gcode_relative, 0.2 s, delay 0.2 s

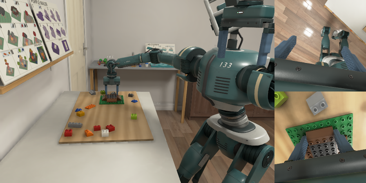R 294 -710 841, 0 -1 -100, -93 37 0, 62. L 325 273 1236, 0 0 -100, 0 -100 0, 110. Base. Camera 826 656 1310, -45 -84 -29, -89 46 3

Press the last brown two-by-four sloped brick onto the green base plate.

T1 G91 G1 X0.0 Y0.0 Z0.0 A0.0 B0.0 C0.0 S72.3
